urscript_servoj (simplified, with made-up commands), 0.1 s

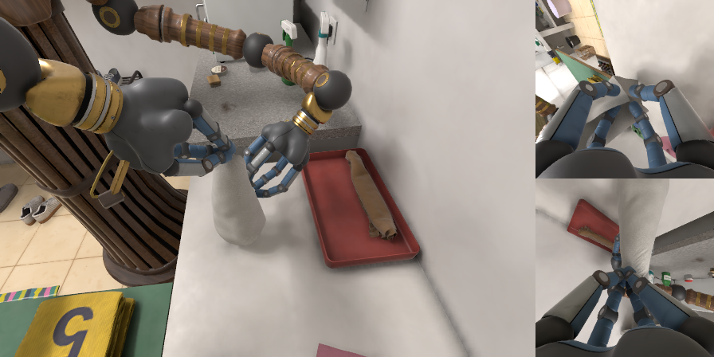R joints 65 80 -65 124 97 -73 -57, 636 -169 1142, 34 58 -74, -50 78 39, 1, tips 0 -9 181, 11 -1 184, -2 12 184, -9 0 183. L joints 23 72 -76 78 116 -90 -58, 641 -79 956, -51 -54 -67, 18 69 -70, 29, tips 0 24 178, 25 0 178, 0 -25 179, -25 0 179. Torso joints 252. Base. Camera 834 -444 1419, -26 62 -74, 94 33 -5
right: servoj([1.1269, 1.4028, -1.1430, 2.1579, 1.6881, -1.2781, -0.9892])
right: rq_move(253)
right: set_thumb([0.000, -0.009, 0.181])
right: set_index([0.011, -0.001, 0.184])
right: set_middle([-0.002, 0.012, 0.184])
right: set_ring([-0.009, 0.000, 0.183])
left: servoj([0.3994, 1.2571, -1.3341, 1.3564, 2.0333, -1.5665, -1.0203])
left: rq_move(217)
left: set_thumb([0.000, 0.024, 0.178])
left: set_index([0.025, 0.000, 0.178])
left: set_middle([0.000, -0.025, 0.179])
left: set_ring([-0.025, 0.000, 0.179])
set_torso([0.252])
set_base([0.000, 0.000, 0.0000])

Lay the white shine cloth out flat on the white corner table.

right: rq_move(255)
right: set_thumb([0.000, 0.017, 0.164])
right: set_index([-0.032, 0.000, 0.157])
right: set_middle([0.000, -0.028, 0.158])
right: set_ring([0.031, 0.000, 0.158])
left: servoj([0.4033, 1.2661, -1.3502, 1.3612, 2.0471, -1.5535, -1.0233])
left: rq_move(216)
set_base([0.000, 0.000, 0.0003])
